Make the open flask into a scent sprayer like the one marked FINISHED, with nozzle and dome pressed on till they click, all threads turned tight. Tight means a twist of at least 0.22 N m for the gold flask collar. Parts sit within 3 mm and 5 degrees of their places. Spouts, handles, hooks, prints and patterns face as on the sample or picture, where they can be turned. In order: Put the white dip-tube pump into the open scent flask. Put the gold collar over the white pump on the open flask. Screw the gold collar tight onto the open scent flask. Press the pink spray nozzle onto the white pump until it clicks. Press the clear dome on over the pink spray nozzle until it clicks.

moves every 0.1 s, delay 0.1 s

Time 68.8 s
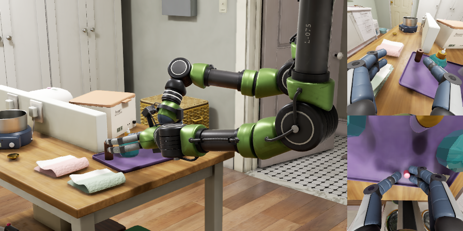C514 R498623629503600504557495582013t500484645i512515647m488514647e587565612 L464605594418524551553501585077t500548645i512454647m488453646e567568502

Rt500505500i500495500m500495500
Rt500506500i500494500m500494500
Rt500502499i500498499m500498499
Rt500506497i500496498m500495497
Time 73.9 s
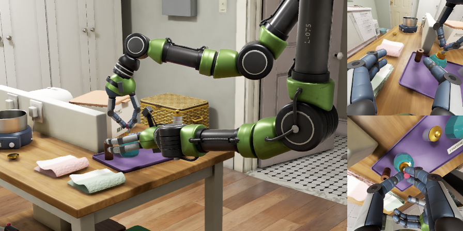C514 R464602629512599496599488510001t500491644i512508646m488509647e559553615 L464605594418524552553501585077t500548645i512454647m488453646e567568501

R503511499
R503513499
R504514499
hold
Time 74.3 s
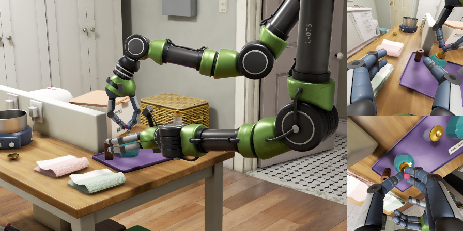C514 R464603629512599496599488510000t500491644i512507646m488508646e559553615 L464605594418524552553500585077t500548645i512454647m488453646e567568502

R504512499
hold
hold
R505513499
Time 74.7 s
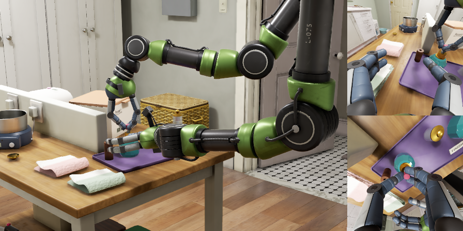C514 R464604629512599496599489510000t500491644i512507645m488508646e559553615 L464605594418524552553500585077t500548645i512454647m488453646e567568502

R505515499
R505516499
hold
hold
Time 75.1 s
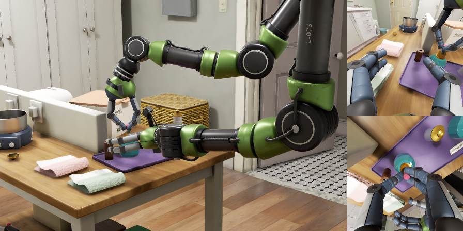C514 R464604629512599496599489510000t500491644i512507645m488508646e559553615 L464605594418524552553500585077t500548645i512454647m488453646e567568502

hold
R504508499
R504504500
R503501500
R503498500
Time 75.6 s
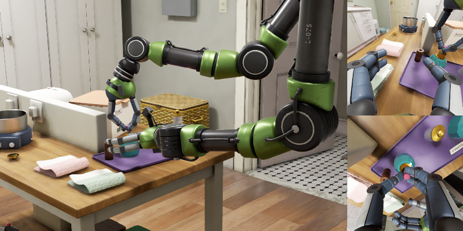C514 R464604629512599496599488510000t500491644i512507645m488508646e559553615 L464605594418524552553500585077t500548645i512454647m488453646e567568502

hold
hold
R502499499
hold
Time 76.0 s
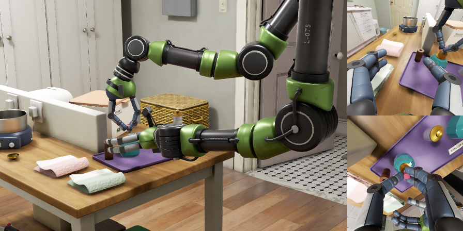C514 R464604629513599496599488510000t500491644i512507646m488508646e559553615 L464605594418524551553501585077t500548645i512454647m488453646e567568501

Rt500507498i500495499m500494498
hold
Ri500494498
R500499500
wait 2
R501499500499500502500
R502499500498500505500
R503499500497500507500
